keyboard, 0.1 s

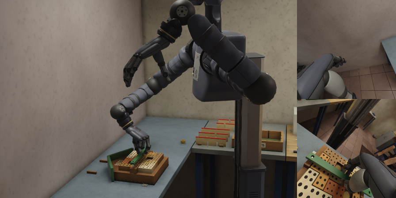R -60 691 1742, 0 100 -1, 94 0 -34, 13, tips 16 32 125, 24 59 125, 7 59 125, -10 43 56, -22 41 51. L -10 229 1144, 0 100 0, 100 0 6, 96, tips 15 12 123, 21 -106 124, 4 -106 125, -13 -107 122, -28 -104 102. Base. Camera 797, -1 24 97, 100 4 0

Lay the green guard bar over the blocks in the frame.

R> d1 f2 w1 x12
